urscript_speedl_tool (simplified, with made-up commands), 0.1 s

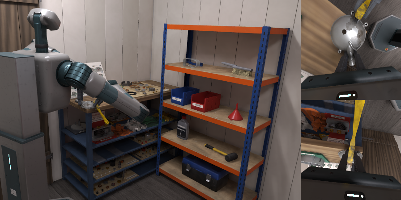R -378 578 1811, -50 71 49, -70 0 -71, 21. L -514 584 1874, 0 100 0, -5 0 -100, 26. Base. Camera 1470, 1 28 96, 100 -4 0

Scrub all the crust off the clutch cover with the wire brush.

right: speedl(in_tool([-0.006, 0.002, 0.000, 0.00, 0.00, 0.00]), a=5)
right: rq_move(254)
left: speedl(in_tool([0.000, 0.000, 0.000, 0.00, 0.00, 0.00]), a=5)
left: rq_move(253)
set_base([0.000, 0.000, 0.00])
